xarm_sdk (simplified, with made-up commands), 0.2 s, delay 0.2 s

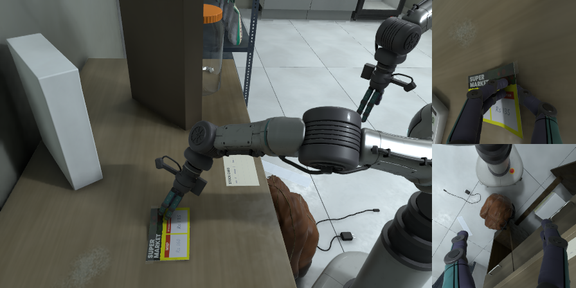R 217 25 142, 0 0 -100, 0 100 0, 83, tips 0 -50 96, 8 49 97, -8 49 97. L 399 497 23, 10 61 -79, 47 -73 -50, 5, tips 0 15 95, 8 -1 95, -8 -2 96. Camera 53 757 531, 51 -60 -61, -74 -67 4
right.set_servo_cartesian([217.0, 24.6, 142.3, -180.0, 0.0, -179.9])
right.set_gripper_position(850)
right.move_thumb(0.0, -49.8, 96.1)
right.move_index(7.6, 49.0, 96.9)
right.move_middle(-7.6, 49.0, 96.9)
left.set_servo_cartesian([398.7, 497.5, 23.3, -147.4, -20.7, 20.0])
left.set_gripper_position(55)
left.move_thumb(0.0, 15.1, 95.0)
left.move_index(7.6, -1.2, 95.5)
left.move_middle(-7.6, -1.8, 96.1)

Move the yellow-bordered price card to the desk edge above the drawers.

right.set_servo_cartesian([217.1, 24.9, 142.2, -180.0, 0.0, -180.0])
left.set_servo_cartesian([396.3, 494.3, 41.9, -145.0, -19.9, 19.5])
left.set_gripper_position(0)
left.move_thumb(0.0, -12.7, 78.8)
left.move_index(7.6, 20.6, 79.8)
left.move_middle(-7.6, 21.4, 79.2)
